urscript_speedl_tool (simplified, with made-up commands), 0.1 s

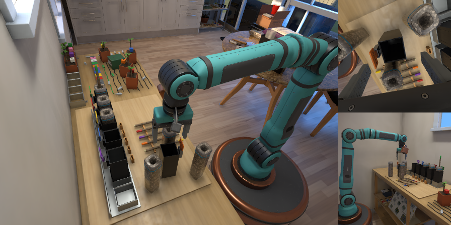R 42 491 423, -1 100 0, -97 -1 -26, 92. Camera 1490, 5 67 74, 100 -8 0

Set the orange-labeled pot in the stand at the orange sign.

speedl(in_tool([-0.008, -0.011, 0.061, 0.09, 0.01, 0.04]), a=5)
rq_move(43)
